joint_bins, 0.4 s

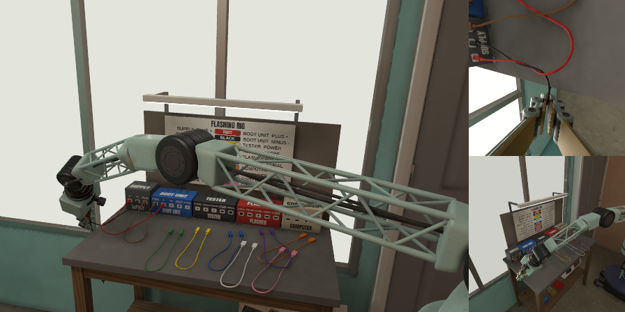R joints 21 82 31 147 -44 1, 1151 -566 30, 28 -51 -82, 13 86 -49, 2. Torso joints 149. Camera 386 554 694, 16 -94 -28, -98 -18 4

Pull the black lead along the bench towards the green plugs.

131 114 135 134 122 72 0 128
